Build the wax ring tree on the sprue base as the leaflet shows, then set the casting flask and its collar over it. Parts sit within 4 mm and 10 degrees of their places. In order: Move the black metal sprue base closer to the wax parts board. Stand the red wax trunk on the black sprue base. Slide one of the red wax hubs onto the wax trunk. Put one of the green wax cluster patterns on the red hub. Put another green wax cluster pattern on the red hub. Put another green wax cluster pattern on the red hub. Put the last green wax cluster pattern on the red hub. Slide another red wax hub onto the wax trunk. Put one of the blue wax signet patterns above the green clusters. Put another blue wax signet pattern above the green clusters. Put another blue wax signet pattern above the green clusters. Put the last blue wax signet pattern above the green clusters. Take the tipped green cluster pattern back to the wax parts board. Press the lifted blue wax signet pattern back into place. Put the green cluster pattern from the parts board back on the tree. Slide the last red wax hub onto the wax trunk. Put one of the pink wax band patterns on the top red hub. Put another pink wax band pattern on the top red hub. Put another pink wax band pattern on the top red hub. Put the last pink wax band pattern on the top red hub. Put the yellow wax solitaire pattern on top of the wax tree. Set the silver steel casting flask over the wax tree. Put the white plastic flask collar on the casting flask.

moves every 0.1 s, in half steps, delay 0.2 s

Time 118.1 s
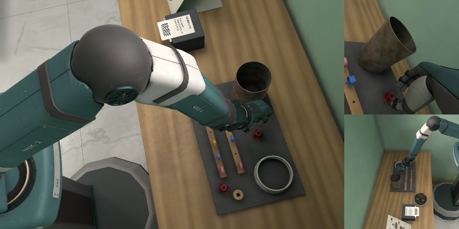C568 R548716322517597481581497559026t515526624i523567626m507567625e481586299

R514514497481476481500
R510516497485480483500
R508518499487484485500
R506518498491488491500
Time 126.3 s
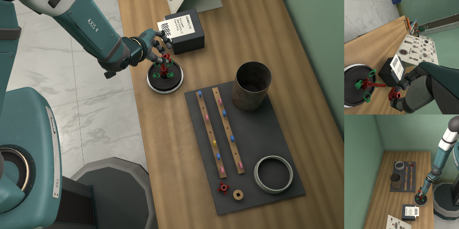C568 R482699375555583501497501600022t515527625i522554625m504574625e445568327

hold
hold
R498500500
hold
hold
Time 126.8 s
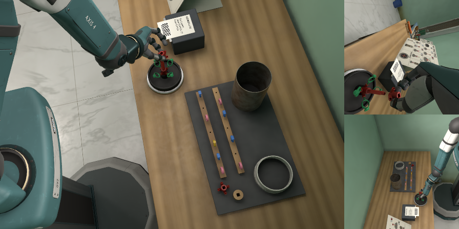C568 R481700376555583502495501600022t515527625i522554625m504574625e444568328

R494504498500498500500
R490508497498496498500
R488510497498496498500
R490510499498496498500
R496510500
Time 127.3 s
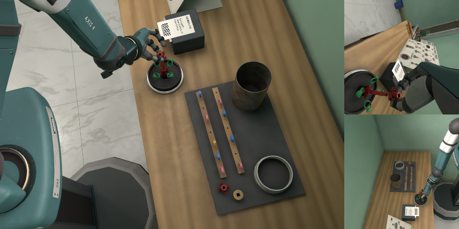C568 R479702376556583502493502600022t515527625i522554625m504574625e444569329

R500506500500500500500
R502504500
R502502500
R504502498
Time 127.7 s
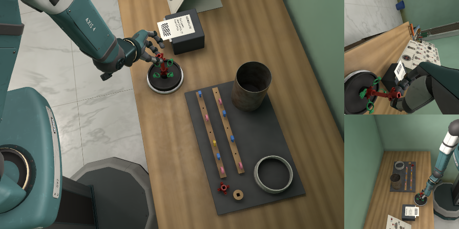C568 R479703376556583502492502600022t515527625i522554625m504574625e444570330

R504502498500502500500
R504502500502504504500
R504502500502508506500
R506500500501512512500
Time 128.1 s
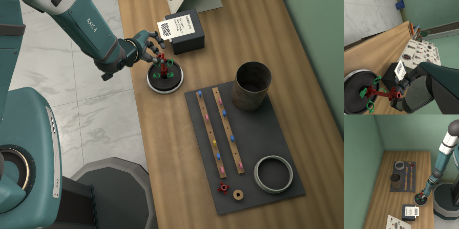C568 R480703376555583502494502600022t514527625i522554625m504574625e445571330

R506500500503518518500
R508500501502522524500
R508500501500526526500
R508500501498526526500
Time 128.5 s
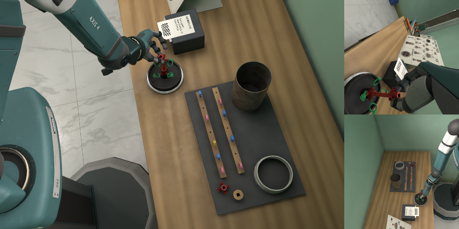C568 R481704376544590496506501600022t514527625i522554625m504574625e446570329

R510500501498526524500
R506500500499516516500
R502502500
hold
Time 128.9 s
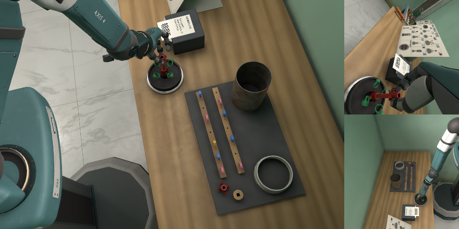C568 R482704376528595489523504597022t514527625i522554625m504574625e446569327

hold
R500500500502500500500
hold
R500500500500500500500
hold
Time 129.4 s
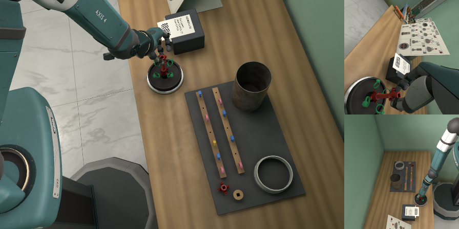C568 R482705376528596490523504597022t514527625i522554625m504574625e446569327

R500500500502500498500
R498502500504500496500
R498506498
R500508498
R500508500
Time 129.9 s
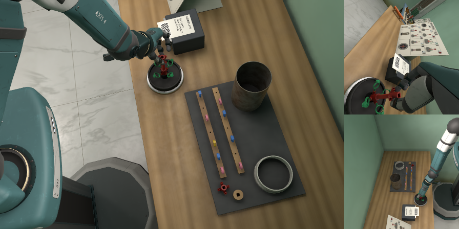C568 R482705376529595491523502597022t514527625i522554625m504574625e447570328

R500508500
R498508500
R498510500
R498518500500502502500
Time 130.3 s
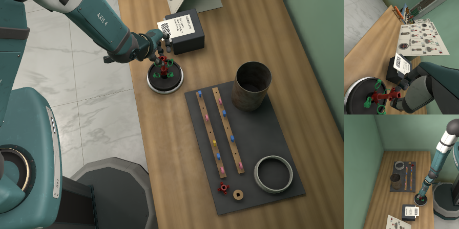C568 R482707376529595491523502597022t514527625i522554625m504574625e447571329

R500526500
R500534500500504504500
R500536500500506504500
R500530500500504504500
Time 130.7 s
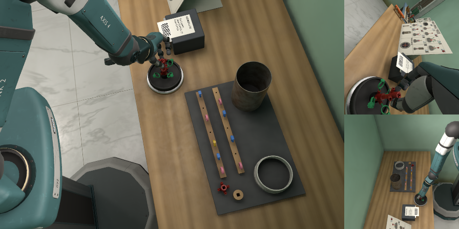C568 R482711376528596491524502597022t514527625i522554625m504574625e449576331

R500520500
R500510500
R500504498502502500500
hold
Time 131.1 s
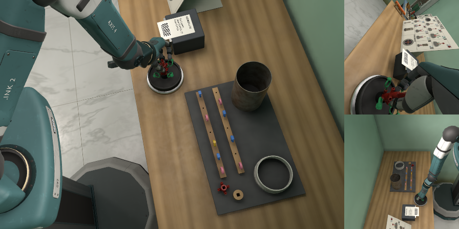C568 R482717376525596490527503596022t514527625i522553625m504574625e451579333

hold
hold
Rt499495500i500503501m500500501
Rt500495500i499503500
Rt500495500
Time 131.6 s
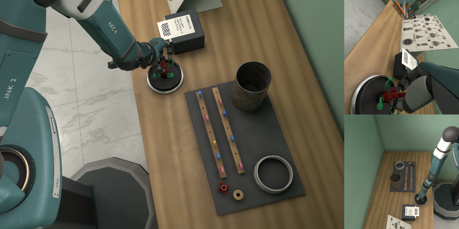C568 R482717376525596491527502596022t514527625i522553625m504574625e451579333

Ri499503500
Rt500499500i500503500
Rt500501500m500501500
Ri501503500m500502500
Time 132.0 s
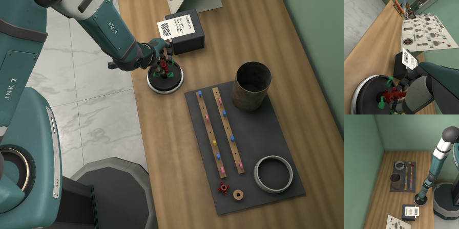C568 R482717376525596490527502596029t514522625i521558625m504573626e451580333

Rm499502499
Ri501503500m499502499
Ri500503500
Ri500503500m501500500
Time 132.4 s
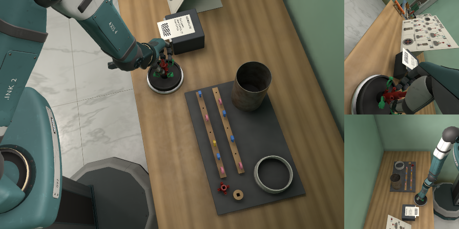C568 R481717375525596490527502596030t514523625i521561625m504575625e451580333

Rm501499501
hold
R500496500t501506499i502502500m502496500
R500482500t501505499i502501500m502500500
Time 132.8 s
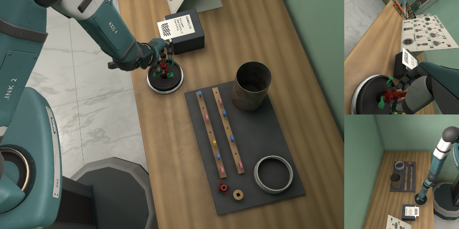C568 R482717376525596490527502596031t514523625i521563625m504574625e451580333

R500464500t501508498i502499499m502499499
R500446500t501510498i500496499m501498499
R502436498t500501500i500501500m500496500
R513446493500506502500t500498501
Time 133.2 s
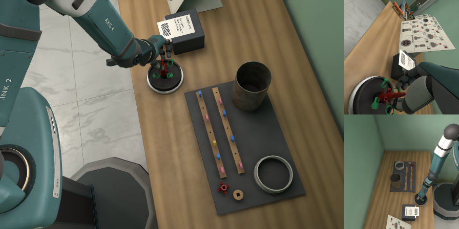C568 R481708376525596491527502596020t515532623i523562624m507572624e448574330

R529460484502512502500m500497501
R552478468506522502500m500496501
R570492451508532505500t500501500m500499500
R575508437510536505500t501506499i500498500m500498499
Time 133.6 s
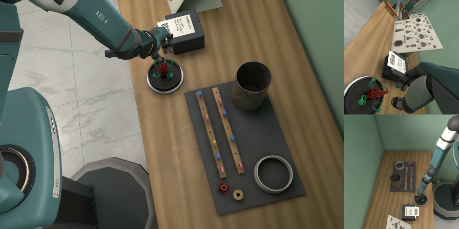C568 R487701372523597491536501593022t515529624i523565625m506568625e448567323

R567522429510536505500t500499500i500500501m500498499
R558536420510536505500m500498500
R552546414512536503500
R550550413512536503500
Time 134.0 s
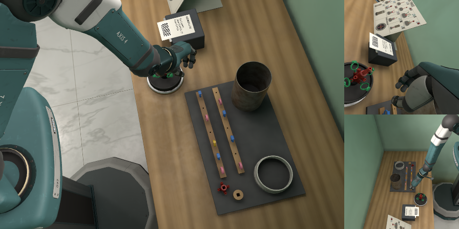C568 R503707356515599493562496578021t515529624i523565626m506566625e458570318

R552548418512536503500
R561538430512536503500
R568528443514534503500
R573520457512530503500
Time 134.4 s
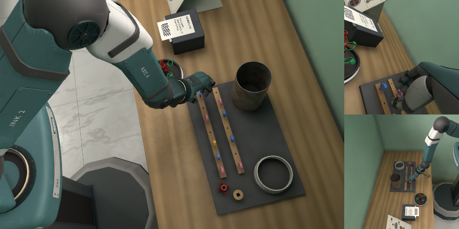C568 R514716341511599499581491558022t515528624i523565626m506565625e470579312

R568514471510524501500
R549514482508516501500
R529516490504508500500
R512510495502504500500
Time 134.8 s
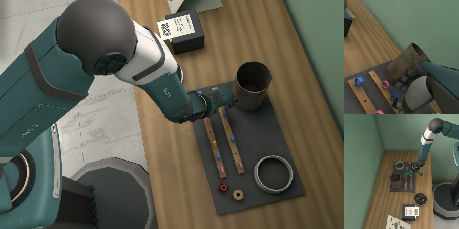C568 R526719336510599504589489544022t515528624i523565626m506565625e476585308

hold
R500500498
hold
R500502500
R500514500
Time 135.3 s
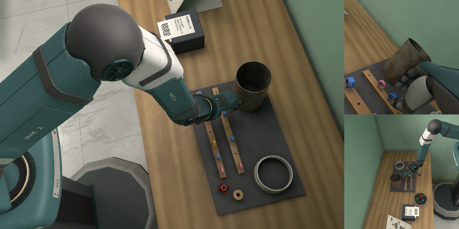C568 R528720336510599505590489543022t515528624i523565626m506565625e477586307

R500524502
R502528502
R500526500500500498500
R500516498
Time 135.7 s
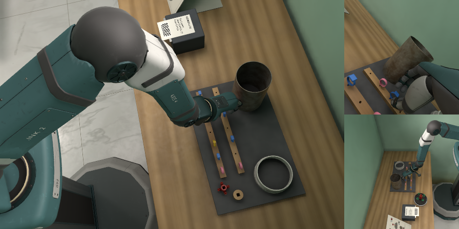C568 R528724336510599505590489543022t515528624i523565626m506565625e479590308

hold
hold
hold
Rt500504500i500493499m500496500
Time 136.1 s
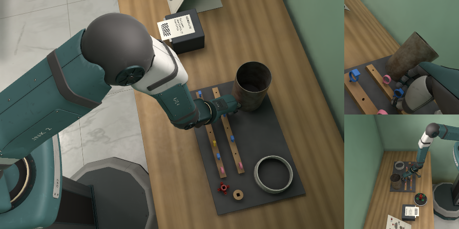C568 R528727336511599505590488543022t515528624i523565626m506565625e480592309

hold
Rt500504500m500495500
Rt500504500i500495500m500495500
Rt500504500m500495500
Rt500504500i500496500m500495500
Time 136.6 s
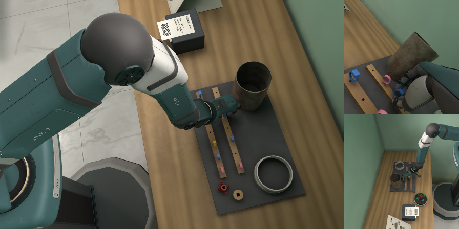C568 R528727336511599505590488543011t515533624i523558625m506560625e480592309

Rt500504500i500495500m500495500
Rt500504500i500495500m500495500
Rt500504500m500495500
Ri500499500m500498500
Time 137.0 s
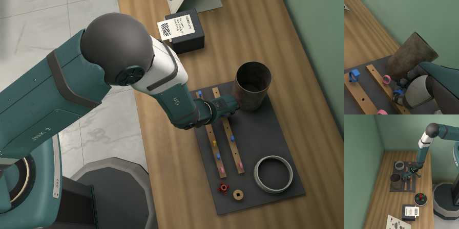C568 R528727336511599505590488543002t515537624i524553626m506554625e480592309

Rt500503499i499498499m500499499
Rt501507497i499496498m500497497
R498498500i499495498
R498496500t501507498i499495498m499495498
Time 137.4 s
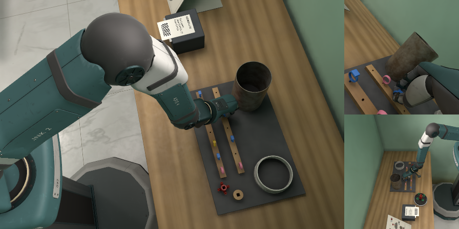C568 R528727336511599505590488543000t515539624i524552625m507554625e480592309

R498490500
R498482500
R498480500t500506498
R498480500m500496498
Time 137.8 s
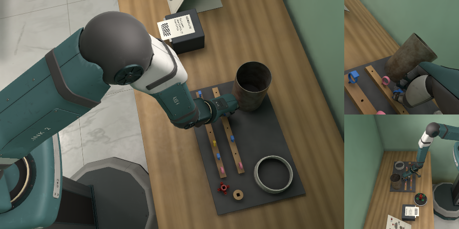C568 R528725336511599505590488543000t516540624i524551625m506553625e479590308

R502484500
hold
hold
hold
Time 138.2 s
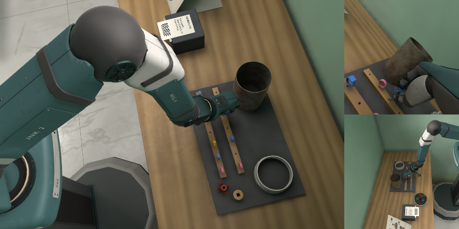C568 R528722336511599505590488543000t515541623i524551625m506552625e478588308

R494488506498498502500
R485476515498496506500
R467470534493492514500
R452470553490486521500
R445474568488484525500
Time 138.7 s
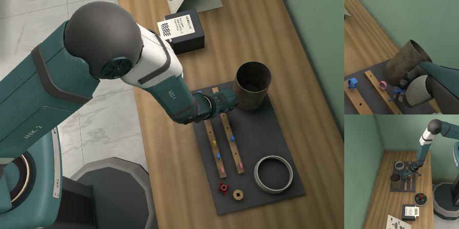C568 R524718339505600503589494546000t515541623i524551625m506552625e474583309

R444482576486484527500
R446486582486484527500
R450488587486486527500
R449488591484488529500
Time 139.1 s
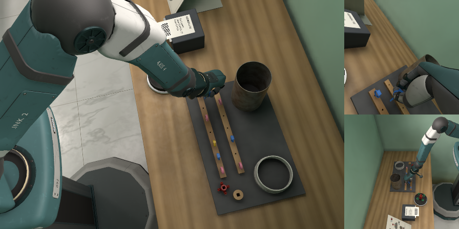C568 R513714352489599494583512555000t515541623i524551625m506552625e466578316

R449490591482488529500
R448492586480488525500
R448494580480488523500
R451496565483488517500
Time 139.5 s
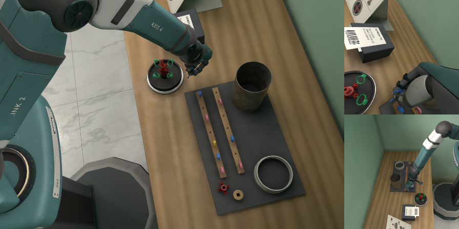C568 R502711370471593479572536559000t515541623i524551625m506552625e461581326

R454500547487490513500
R466506526491494507500
R477510510496498504500
hold
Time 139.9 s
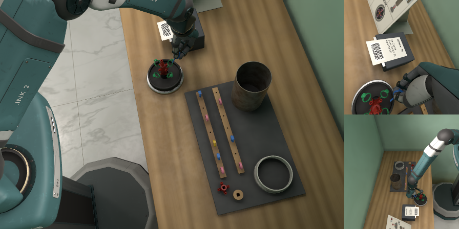C568 R491711382462586466562551560000t515541623i524551625m506552625e457586334

R496502500
R500500500500500500500
hold
hold
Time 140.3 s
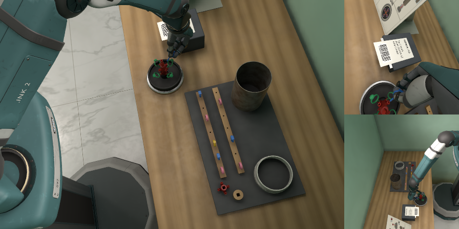C568 R489712382461585465561552559000t515541623i524551625m506552625e457587334

R498502496502502500500
R497504492502504498500
R497506492
R500506496t499504499i499495499m500498499
R500506498500502500500
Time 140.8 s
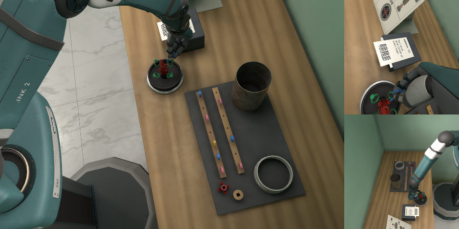C568 R488713381461586466563551559000t515541623i524551625m506552625e457587334

R500506498
hold
R498502498
hold
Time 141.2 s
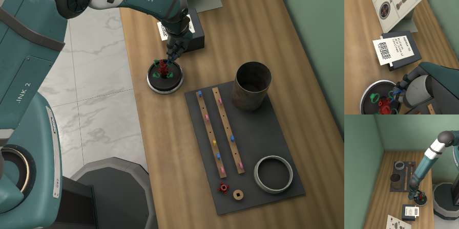C568 R489714381461586467563551558000t514540624i524550626m506552625e457587334

R496502498
hold
hold
hold
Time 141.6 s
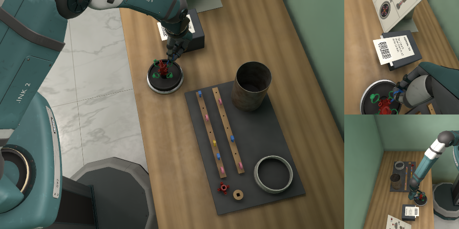C568 R488714381461586467563551558000t514540624i524550626m506552625e457587334

R500500500
R502496502t502505499
R504490504502504500500t502504499i499496498
R505486508502506498500
R504490506502504498500
hold
